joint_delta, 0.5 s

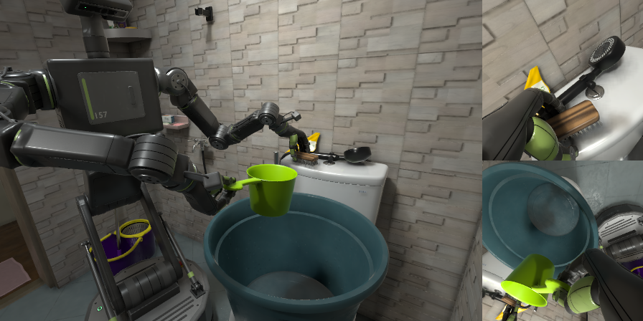R joints 80 15 -94 62 -49 62 -72, 513 104 905, -27 96 -10, -4 -11 -99, 4, tips 15 35 125, 21 53 126, 4 54 125, -13 48 122, -28 50 109. L joints -3 37 23 112 -2 -100 78, 363 569 829, 22 9 -97, 5 -100 -9, 56, tips 15 -11 124, 21 -82 126, 4 -82 125, -12 -82 122, -27 -84 109. Torso joints 377. Camera 939 -212 1153, -73 60 -33, 65 76 -5

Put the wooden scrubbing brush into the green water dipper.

R499501501500501500499496t504534485i498473486m500495498r501498499l500500500 L500500500500500499500481t500490500i500510500m500510500r500510500l500510500
